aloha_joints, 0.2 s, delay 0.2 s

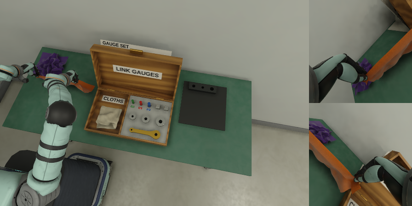R joints 123 41 -125 93 93 -46 97, 581 -91 203, 1 0 -100, 100 1 1, 0, tips 13 35 106, 17 42 106, 4 40 106. L joints 87 53 -73 97 84 -84 92, 580 136 204, 1 0 -100, -100 0 -1, 0, tips 12 -31 105, 18 -42 105, 4 -42 106. Torso joints 296. Base. Camera 196 -626 1107, 35 7 -93, 20 -98 0
[1.511, 0.930, -1.280, 1.686, 1.460, -1.471, 1.607, 0.00, 0.012, -0.031, 0.105, 0.018, -0.042, 0.105, 0.004, -0.042, 0.106, 2.152, 0.711, -2.177, 1.623, 1.620, -0.807, 1.700, 0.00, 0.013, 0.035, 0.106, 0.017, 0.042, 0.106, 0.004, 0.040, 0.106, 0.296, 0.000, 0.000, 0.000]

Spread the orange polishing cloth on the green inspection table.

[1.430, 0.990, -1.324, 1.907, 1.353, -1.493, 1.790, 0.00, 0.015, -0.059, 0.092, 0.016, -0.024, 0.097, 0.004, -0.034, 0.101, 2.108, 0.742, -2.167, 1.838, 1.374, -0.882, 2.015, 0.00, 0.016, 0.063, 0.093, 0.016, 0.025, 0.098, 0.004, 0.029, 0.100, 0.297, 0.000, 0.000, 0.000]
